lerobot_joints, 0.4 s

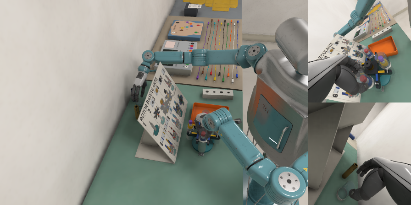R joints 60 53 -29 45 107 -71 -72, 599 -473 88, 22 22 -95, 69 65 31, 50, tips 15 14 124, 24 80 125, 6 79 125. L joints 90 18 -78 102 87 -63 -5, 424 -67 160, -2 -1 -100, -6 100 -1, 30, tips 15 -25 124, 24 -70 125, 6 -69 125. Torso joints 269. Base. Camera 816 563 1020, -20 -70 -68, -94 33 -6
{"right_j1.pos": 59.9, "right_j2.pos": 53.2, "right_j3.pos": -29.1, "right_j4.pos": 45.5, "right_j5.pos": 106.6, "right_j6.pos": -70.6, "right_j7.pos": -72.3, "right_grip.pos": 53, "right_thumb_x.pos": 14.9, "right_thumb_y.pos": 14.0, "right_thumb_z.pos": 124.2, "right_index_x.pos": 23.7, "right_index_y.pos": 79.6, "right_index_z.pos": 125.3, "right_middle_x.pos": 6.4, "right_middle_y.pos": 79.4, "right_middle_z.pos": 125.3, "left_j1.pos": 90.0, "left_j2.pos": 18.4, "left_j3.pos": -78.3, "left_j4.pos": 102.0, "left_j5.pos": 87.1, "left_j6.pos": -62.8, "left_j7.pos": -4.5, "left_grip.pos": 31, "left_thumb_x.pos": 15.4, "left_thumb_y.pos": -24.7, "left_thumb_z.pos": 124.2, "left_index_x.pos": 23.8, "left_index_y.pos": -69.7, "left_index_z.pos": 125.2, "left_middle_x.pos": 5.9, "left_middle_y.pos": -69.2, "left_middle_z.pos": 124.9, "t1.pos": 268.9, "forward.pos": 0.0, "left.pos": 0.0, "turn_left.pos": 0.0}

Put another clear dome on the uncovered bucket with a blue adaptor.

{"right_j1.pos": 59.9, "right_j2.pos": 53.1, "right_j3.pos": -29.1, "right_j4.pos": 45.5, "right_j5.pos": 106.6, "right_j6.pos": -70.6, "right_j7.pos": -72.3, "right_grip.pos": 52, "right_thumb_x.pos": 15.1, "right_thumb_y.pos": 14.1, "right_thumb_z.pos": 124.2, "right_index_x.pos": 23.7, "right_index_y.pos": 79.8, "right_index_z.pos": 125.3, "right_middle_x.pos": 6.4, "right_middle_y.pos": 79.5, "right_middle_z.pos": 125.3, "left_j1.pos": 90.0, "left_j2.pos": 17.8, "left_j3.pos": -78.3, "left_j4.pos": 101.2, "left_j5.pos": 87.1, "left_j6.pos": -62.9, "left_j7.pos": -4.7, "left_grip.pos": 16, "left_thumb_x.pos": 16.3, "left_thumb_y.pos": -37.1, "left_thumb_z.pos": 121.6, "left_index_x.pos": 23.0, "left_index_y.pos": -63.1, "left_index_z.pos": 123.7, "left_middle_x.pos": 6.6, "left_middle_y.pos": -64.3, "left_middle_z.pos": 122.9, "t1.pos": 268.9, "forward.pos": 0.0, "left.pos": -0.1, "turn_left.pos": 0.0}
